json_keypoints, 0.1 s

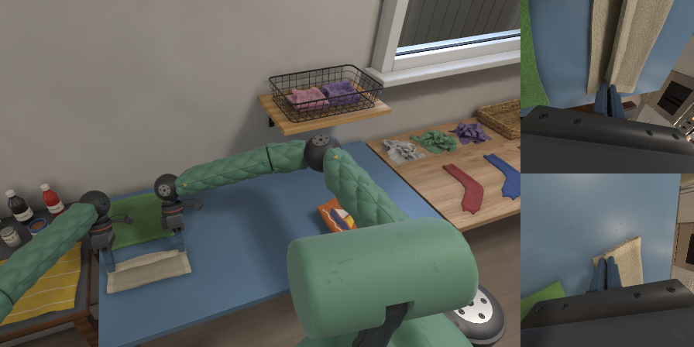R 691 193 806, -49 5 -87, -87 9 49, 4. L 703 414 805, -50 4 -87, -86 7 50, 4. Base. Camera -73 221 1714, 71 -29 -64, -39 -92 -1
{"right": {"points": [750.2, 187.5, 910.1, 701.6, 192.4, 799.9, 681.0, 194.4, 811.6]}, "left": {"points": [762.6, 409.0, 909.1, 692.8, 414.9, 810.9, 713.4, 413.2, 799.1]}, "base": [0.0, 0.0, 0.000]}

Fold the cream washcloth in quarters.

{"right": {"points": [751.3, 187.5, 910.9, 708.0, 191.7, 797.3, 674.6, 195.0, 816.8]}, "left": {"points": [763.5, 408.1, 910.1, 687.2, 415.2, 815.8, 720.8, 412.6, 796.4]}}
